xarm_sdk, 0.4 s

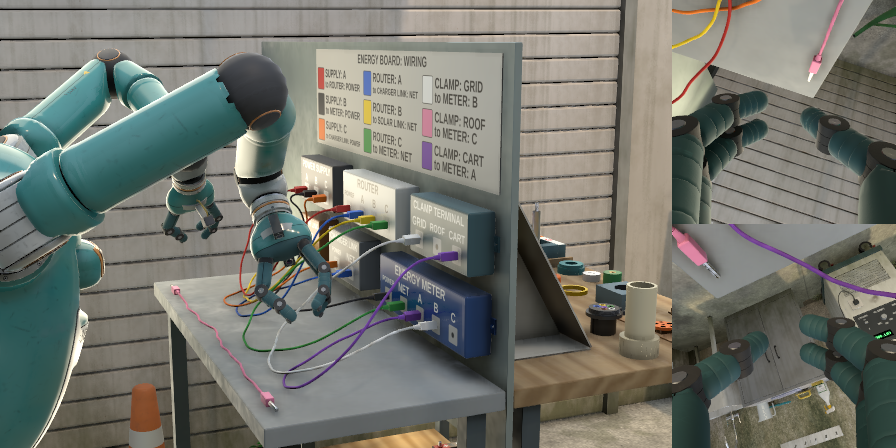R 436 -223 136, 6 -67 -74, 94 -22 28, 22, tips 0 -20 145, 12 19 147, -12 19 147. L 398 323 144, 15 65 -75, -96 -7 -26, 23, tips 0 21 145, 12 -19 146, -12 -19 146. Base. Camera 27 -1455 510, 34 92 -19, 94 -35 -1
right.set_servo_cartesian([435.8, -223.5, 135.8, 159.2, 38.1, 63.9])
right.set_gripper_position(147)
right.move_thumb(0.0, -19.9, 145.2)
right.move_index(11.5, 19.0, 146.8)
right.move_middle(-11.5, 19.1, 146.6)
left.set_servo_cartesian([397.7, 323.3, 144.4, -160.8, 37.8, -73.6])
left.set_gripper_position(152)
left.move_thumb(0.0, 20.6, 145.2)
left.move_index(11.5, -19.3, 146.2)
left.move_middle(-11.5, -18.9, 146.1)
base.move(0.0, 0.0, 0.0)

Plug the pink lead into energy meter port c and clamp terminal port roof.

right.set_servo_cartesian([391.7, -199.4, 84.1, 159.8, 37.9, 62.2])
right.set_gripper_position(150)
right.move_thumb(0.0, -20.7, 146.1)
right.move_index(11.5, 19.3, 146.9)
right.move_middle(-11.5, 19.1, 146.7)
left.set_servo_cartesian([389.1, 383.8, 89.0, -160.5, 38.3, -63.1])
left.set_gripper_position(153)
left.move_thumb(0.0, 20.7, 145.2)
left.move_index(11.5, -19.4, 146.1)
left.move_middle(-11.5, -18.8, 146.1)
base.move(0.0, -0.1, 0.0)
